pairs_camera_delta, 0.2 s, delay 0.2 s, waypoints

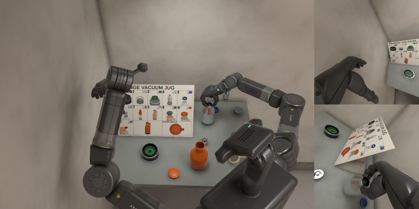R 284 -1 1687, 4 67 74, -94 -23 25, 26, tips 15 25 124, 24 66 125, 6 65 125, -10 40 62, -21 39 56. L -160 -9 1111, 4 67 74, 65 55 -53, 96, tips 15 12 123, 21 -106 124, 4 -106 125, -13 -107 122, -28 -104 102. Base. Camera 1418, -4 -67 -74

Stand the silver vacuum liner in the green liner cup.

R: position x=-1 y=-27 z=-30 rotation rx=+0.0 ry=-0.1 rz=-0.4 grip=-15 thumb thumb_x=+2 thumb_y=+19 thumb_z=-5 index index_x=-1 index_y=-10 index_z=-3 middle middle_x=+0 middle_y=-9 middle_z=-3 ring ring_x=+0 ring_y=+0 ring_z=-4 little little_x=+0 little_y=+0 little_z=-3 | L: position x=-1 y=+1 z=+0 rotation rx=+0.0 ry=+0.1 rz=-0.2 | base forward=+0 left=+0 turn_left=+0.0
